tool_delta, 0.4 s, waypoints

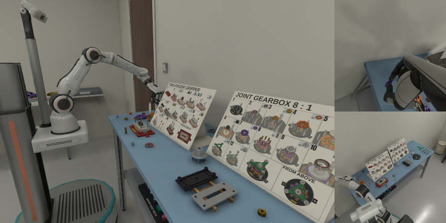R -72 340 1446, 1 100 0, 90 -1 -43, 2, tips 24 48 154, 26 81 157, 9 62 91, -14 59 80, -31 59 73. Base. Camera 387, 0 26 96, 100 1 0

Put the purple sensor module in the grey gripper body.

R423520437504499477498t501507497i501492496m500501499r499502499l501500500
